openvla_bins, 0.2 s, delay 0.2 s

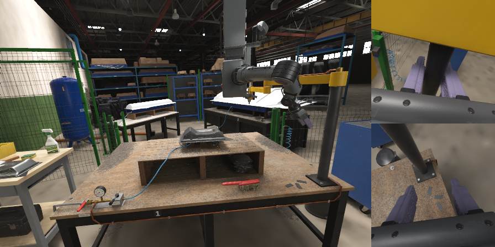R 788 6 1006, 64 76 10, -13 24 -96, 60. L 867 -332 1922, 98 17 1, -3 24 -97, 30. Base. Camera 1507, -6 -97 -24

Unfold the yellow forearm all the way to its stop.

128 128 128 128 128 128 163 128 128 128 128 128 128 1 130 127 129
